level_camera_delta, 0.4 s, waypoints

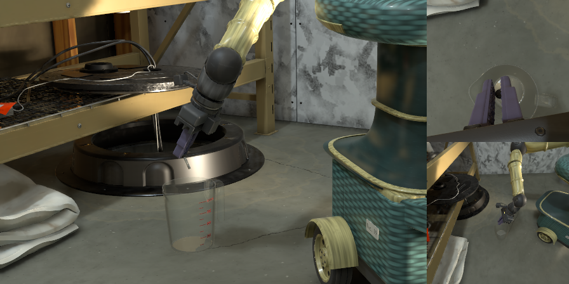R -89 415 1503, -45 86 22, 45 1 89, 10. Camera 640, -1 26 97, 100 4 0

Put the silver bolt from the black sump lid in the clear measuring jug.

R500568500489500477490
